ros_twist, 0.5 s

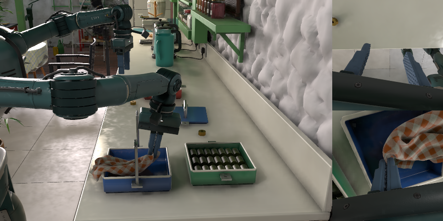R 500 -204 80, -19 3 -98, -97 17 19, 2. L 484 268 212, 0 0 -100, -41 -91 0, 60. Base. Camera 329 -1102 534, 21 92 -34, 97 -23 0

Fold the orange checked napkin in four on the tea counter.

right_twist: {linear: {x: 0.002, y: -0.001, z: -0.081}, angular: {x: 0.00, y: 0.01, z: 0.00}}
right_gripper: {position: 0.000}
left_twist: {linear: {x: 0.000, y: 0.000, z: 0.000}, angular: {x: 0.00, y: 0.00, z: 0.00}}
left_gripper: {position: 0.060}
cmd_vel: {linear: {x: 0.000, y: 0.000}, angular: {z: 0.000}}
